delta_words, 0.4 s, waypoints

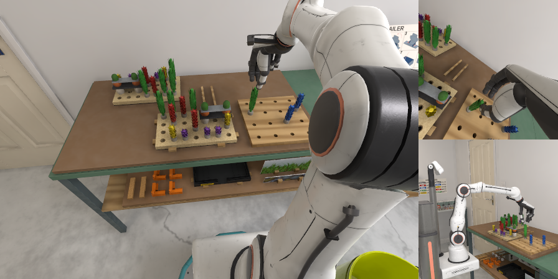R 184 422 656, -1 100 0, -11 0 99, 30, tips 21 41 176, 34 93 178, 9 92 178, -14 57 94, -30 55 85. Base. Camera 629, 0 76 65, 100 0 0

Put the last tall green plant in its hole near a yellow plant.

R down 11 near 1 tipaway 0 close 1t500500500i500500500m500500500r500500500l500500500 B500500500
